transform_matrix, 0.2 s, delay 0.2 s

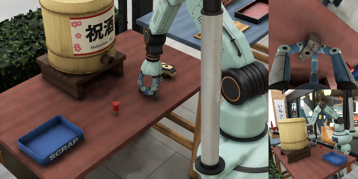R 434 -17 36, -9 15 -99, -9 98 15, 19, tips 0 -30 146, 7 9 141, -7 9 141. Base. Camera -586 887 1048, 63 -50 -59, -63 -78 0
matrix: -0.992 -0.095 -0.088 0.434 -0.107 0.984 0.146 -0.017 0.072 0.154 -0.985 0.036; gripper: 0.019; thumb: 0.000 -0.030 0.146; index: 0.007 0.009 0.141; middle: -0.007 0.009 0.141
base: 0.000 0.000 0.000

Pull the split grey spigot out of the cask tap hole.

matrix: -0.992 -0.095 -0.087 0.435 -0.107 0.984 0.146 -0.018 0.072 0.154 -0.985 0.034; gripper: 0.029; thumb: 0.000 -0.036 0.147; index: 0.012 0.012 0.142; middle: -0.011 0.012 0.142
